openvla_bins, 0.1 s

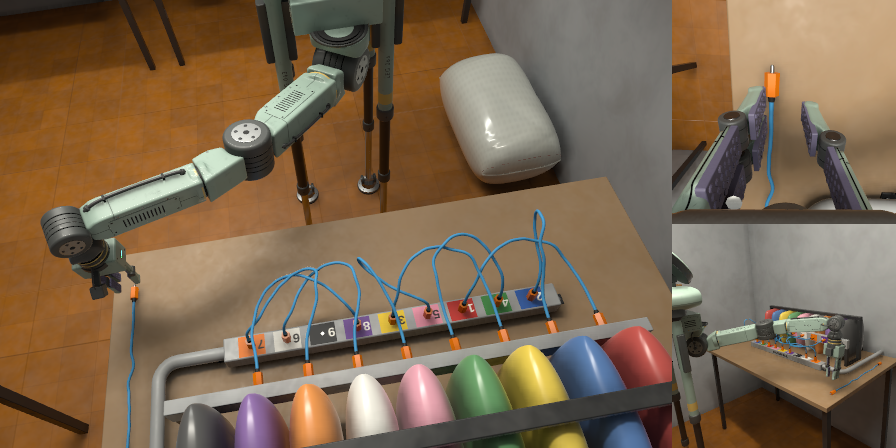R -456 119 1115, 4 43 90, 98 -20 5, 30. Base. Camera 1078, -5 -53 -85

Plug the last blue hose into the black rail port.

127 133 135 128 128 128 63 128 128 128
